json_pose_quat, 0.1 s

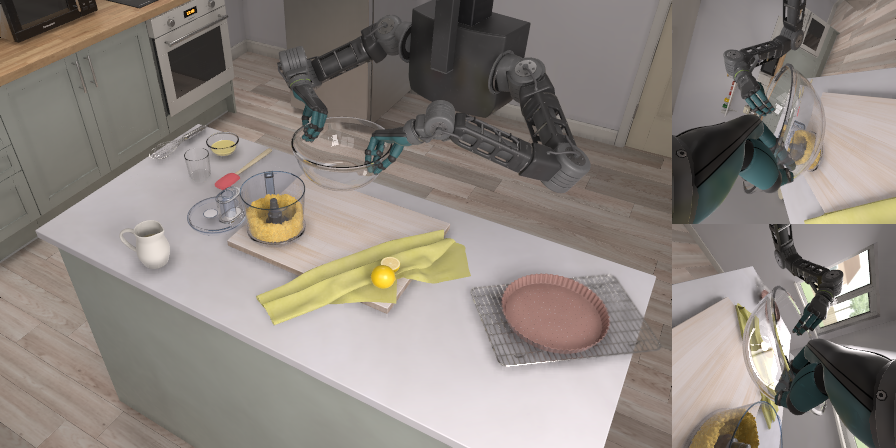R 548 -124 276, 51 14 -85, -7 99 12, 0, tips 15 39 124, 20 54 125, 5 52 125, -13 54 121. L 544 117 277, 52 -15 -84, 7 99 -13, 0, tips 15 -38 124, 23 -52 126, 5 -51 126, -11 -43 55. Base. Camera 1567 979 1180, -55 -54 -63, -69 72 -2
{"right": {"position": [0.548, -0.124, 0.276], "rotation": [0.264, -0.019, 0.962, 0.070], "gripper": 0.000, "thumb": [0.015, 0.039, 0.124], "index": [0.020, 0.054, 0.125], "middle": [0.005, 0.052, 0.125], "ring": [-0.013, 0.054, 0.121]}, "left": {"position": [0.544, 0.117, 0.277], "rotation": [0.274, 0.018, 0.959, -0.072], "gripper": 0.000, "thumb": [0.015, -0.038, 0.124], "index": [0.023, -0.052, 0.126], "middle": [0.005, -0.051, 0.126], "ring": [-0.011, -0.043, 0.055]}, "base": [0.000, 0.000, 0.000]}

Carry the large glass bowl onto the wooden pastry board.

{"right": {"position": [0.550, -0.127, 0.280], "rotation": [0.266, -0.014, 0.961, 0.069], "thumb": [0.012, 0.069, 0.109], "index": [0.020, 0.038, 0.118], "middle": [0.005, 0.040, 0.118], "ring": [-0.012, 0.049, 0.119]}, "left": {"position": [0.546, 0.120, 0.281], "rotation": [0.276, 0.016, 0.959, -0.068], "thumb": [0.016, -0.066, 0.111], "index": [0.019, -0.034, 0.118], "middle": [0.005, -0.034, 0.116], "ring": [-0.010, -0.042, 0.056]}, "base": [-0.025, -0.006, 0.049]}
